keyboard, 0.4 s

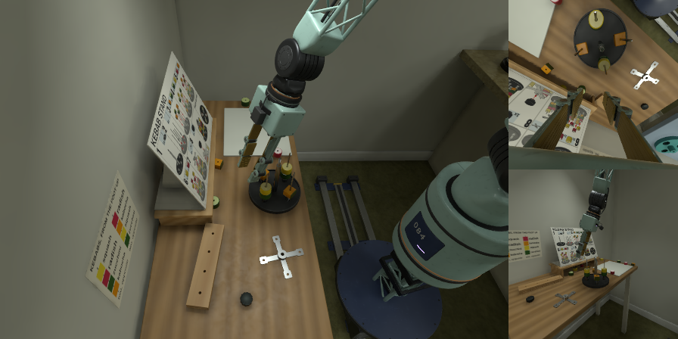R 20 679 573, -30 94 -17, 48 0 -88, 53. Base. Camera 874, 4 77 64, 100 -5 0

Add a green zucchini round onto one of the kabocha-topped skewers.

> a26 f20 s2 k2 e7 j4
